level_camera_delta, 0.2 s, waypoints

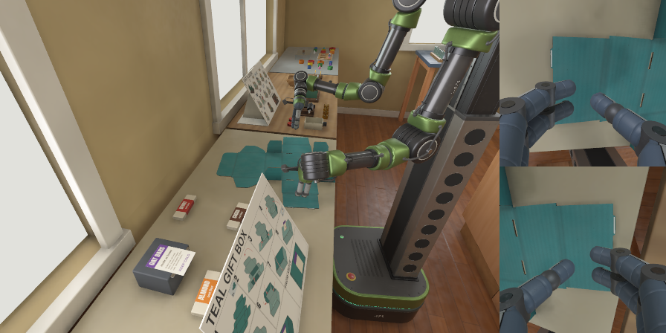R 218 625 1271, -13 95 -29, 7 30 95, 15, tips 0 -17 145, 12 16 146, -12 16 147. L 166 625 765, -6 95 31, 13 -30 95, 15, tips 0 16 145, 12 -15 146, -12 -16 147. Base. Camera 1554, -2 57 82, 100 3 0

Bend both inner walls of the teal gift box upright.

R508529519496499494501t500500500i500500500m500500500 L504530479504500494501t500500500i500500500m500499500 B500499500
